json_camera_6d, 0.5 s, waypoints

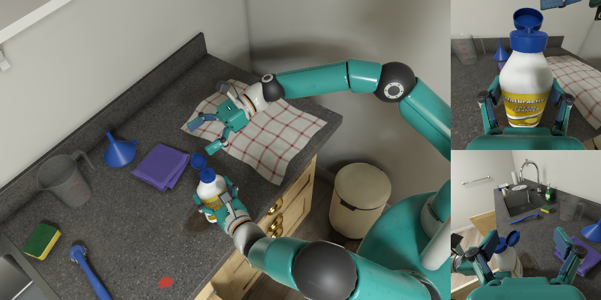R -70 -26 947, -81 58 -9, -48 -56 68, 96. L -38 104 999, -50 -54 68, 84 -48 23, 78. Camera 999, -12 -60 -79
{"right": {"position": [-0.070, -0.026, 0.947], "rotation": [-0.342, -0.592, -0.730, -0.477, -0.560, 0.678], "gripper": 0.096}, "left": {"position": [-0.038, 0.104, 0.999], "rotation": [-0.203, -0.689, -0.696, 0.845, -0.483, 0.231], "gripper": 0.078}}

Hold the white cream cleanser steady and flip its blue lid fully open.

{"right": {"position": [0.010, -0.068, 0.941], "rotation": [-0.343, -0.591, -0.730, -0.479, -0.559, 0.677], "gripper": 0.096}, "left": {"position": [-0.118, 0.078, 1.039], "rotation": [-0.209, -0.681, -0.702, 0.792, -0.539, 0.287], "gripper": 0.067}}
